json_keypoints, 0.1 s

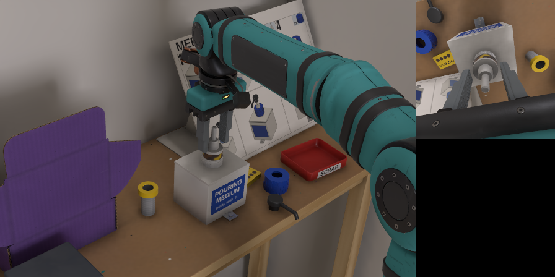R 627 -305 951, 0 0 -100, 17 99 0, 44. Camera 20 561 1639, 49 -68 -54, -79 -61 5
{"arm": {"points": [626.7, -305.9, 1071.2, 621.2, -337.0, 951.1, 632.2, -273.8, 951.4]}}

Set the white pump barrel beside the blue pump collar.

{"arm": {"points": [626.8, -305.7, 1070.8, 624.0, -321.5, 950.7, 629.7, -288.9, 950.8]}}
